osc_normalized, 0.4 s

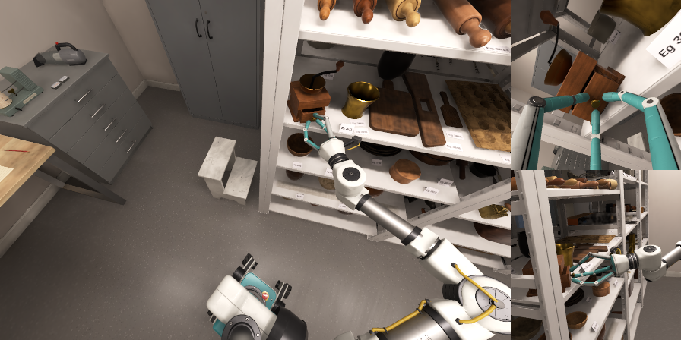R 695 169 35, 69 72 -12, -8 -9 -99, 27, tips 0 -20 199, 17 10 199, -17 10 199. Base. Camera 121 33 578, 41 30 -86, 59 -81 0

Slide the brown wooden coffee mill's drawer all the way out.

[0.000, 0.000, 0.000, 0.000, 0.000, 0.000, 0.82, 0.000, 0.043, -0.002, -0.037, -0.020, -0.001, 0.035, -0.022, -0.002, 0.000, 0.000, 0.000]
